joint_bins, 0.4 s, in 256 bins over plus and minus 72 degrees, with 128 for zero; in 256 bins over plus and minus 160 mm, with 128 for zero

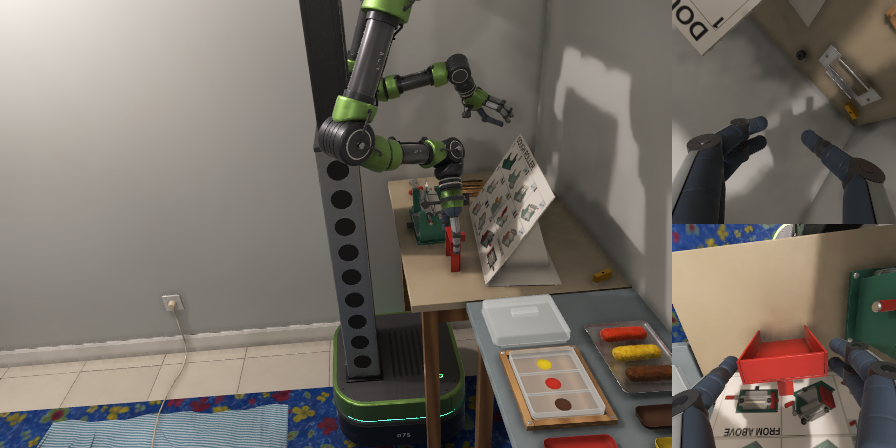R joints -36 -37 110 -31 -96 -50, 181 -209 891, 2 2 -100, 1 100 2, 98, tips 0 -58 145, 12 57 147, -12 56 147. L joints -7 -28 128 -20 -78 -38, 427 204 1065, 75 -24 -62, -27 74 -62, 37, tips 0 28 145, 12 -26 147, -12 -26 146. Torso joints 830. Base. Camera -43 -1403 1659, -7 86 -50, 99 1 -12

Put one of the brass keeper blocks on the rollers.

130 128 143 123 116 112 199 128 128 128 128 128 128 128 128 128 128 128 128 128 128 128 74 128 128 128 128 128 128 128 128 128 128 128 128 128
